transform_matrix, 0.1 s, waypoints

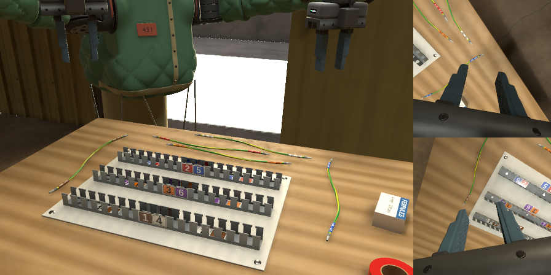R 640 -377 1038, 0 0 -100, 16 99 0, 40. L 833 83 1010, 0 0 -100, 16 99 0, 40. Camera 1369 -533 1177, -79 47 -40, 51 86 1
right matrix: -0.988 0.156 -0.003 0.640 0.156 0.988 0.002 -0.377 0.003 0.001 -1.000 1.038; gripper: 0.040
left matrix: -0.987 0.159 -0.003 0.833 0.159 0.987 0.005 0.083 0.004 0.004 -1.000 1.010; gripper: 0.040

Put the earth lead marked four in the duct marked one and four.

right matrix: -0.951 0.308 -0.004 0.639 0.308 0.951 0.003 -0.357 0.004 0.001 -1.000 1.026
left matrix: -0.950 0.312 0.004 0.832 0.312 0.950 0.001 0.080 -0.003 0.002 -1.000 1.000
